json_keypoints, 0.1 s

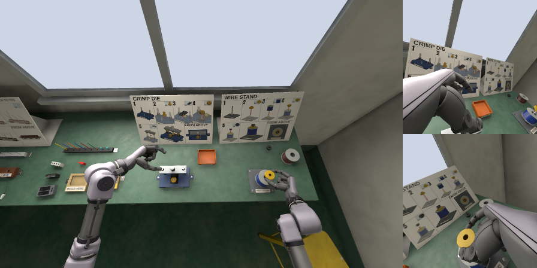R 397 -324 130, 55 57 -61, 64 -76 -13, 24, tips 15 19 124, 23 71 125, 5 45 62, -12 43 56, -28 40 51. L 440 172 232, -7 -82 -57, -100 9 0, 37, tips 15 -11 125, 24 -81 126, 5 -44 74, -11 -40 66, -27 -38 59. Base. Head 0 62. Camera 224 0 872, 47 0 -88, 0 -100 0
{"right": {"points": [331.1, -392.5, 203.3, 383.6, -307.7, 133.1, 411.4, -340.8, 127.4], "thumb": [14.6, 19.5, 124.4], "index": [22.7, 71.4, 125.5], "middle": [5.0, 44.7, 62.3], "ring": [-11.7, 42.6, 55.8], "little": [-27.6, 39.6, 51.0]}, "left": {"points": [448.9, 270.1, 300.6, 412.1, 174.4, 232.0, 468.6, 169.5, 232.0], "thumb": [15.1, -10.7, 124.7], "index": [23.6, -81.1, 125.7], "middle": [5.0, -43.7, 74.1], "ring": [-11.3, -39.9, 66.2], "little": [-27.1, -37.7, 59.4]}, "base": [0.0, 0.0, 0.000], "head": [0.001, 1.082]}

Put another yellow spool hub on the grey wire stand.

{"right": {"points": [329.8, -392.8, 185.8, 387.5, -313.5, 115.2, 405.5, -334.9, 111.4], "thumb": [16.6, 31.7, 122.4], "index": [21.9, 59.9, 123.1], "middle": [5.0, 44.7, 62.2], "ring": [-11.6, 42.6, 55.8], "little": [-27.4, 39.7, 51.0]}, "left": {"points": [448.8, 270.3, 300.6, 412.1, 174.7, 232.0, 468.3, 169.8, 232.0], "thumb": [15.2, -10.8, 124.7], "index": [24.0, -80.7, 125.5], "middle": [5.0, -43.7, 74.2], "ring": [-11.4, -40.0, 65.6], "little": [-27.1, -37.7, 59.5]}}
